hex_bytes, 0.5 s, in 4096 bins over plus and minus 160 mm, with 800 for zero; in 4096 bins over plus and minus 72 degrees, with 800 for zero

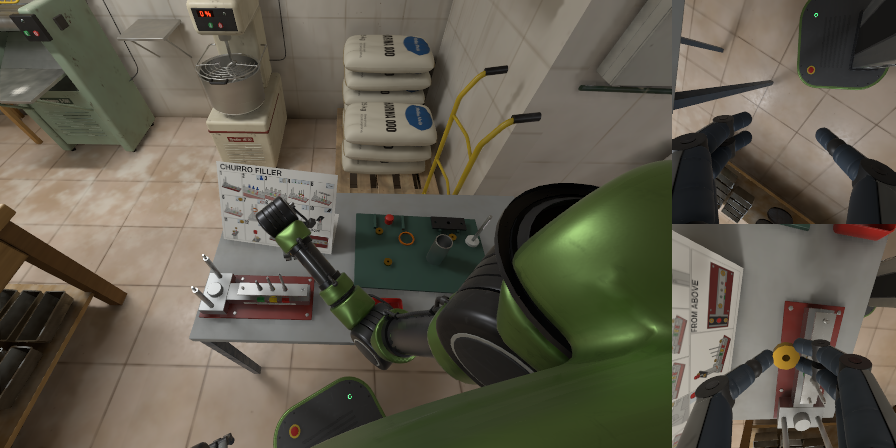R -134 739 432, 6 99 -9, 17 -10 -98, 20, tips 0 -18 145, 12 19 146, -12 19 146. L -241 838 -79, -11 96 25, 38 27 -88, 70, tips 0 44 145, 12 -43 147, -12 -43 147. Base. Head -28 54. Camera 1731, 0 81 58, 100 0 0

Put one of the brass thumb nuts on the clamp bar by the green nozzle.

20196D830836806677F538008008008008008008008008007FC7FF801800800800713800800800800800800800800800800800800800800
